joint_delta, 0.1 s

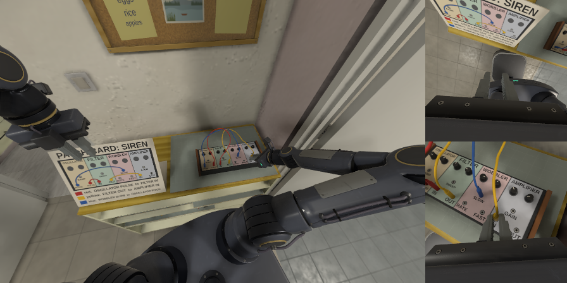R joints 110 34 63 129 -2 9 -84, 346 -397 93, 62 21 -76, 34 -94 2, 10. L joints -32 4 -11 85 -18 98 19, 374 205 430, 0 0 -100, 0 -100 0, 22. Torso joints 517. Base. Camera 42 -31 745, 58 -24 -77, -39 -92 0

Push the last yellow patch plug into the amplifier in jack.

R487511484499494490498491 B500500500
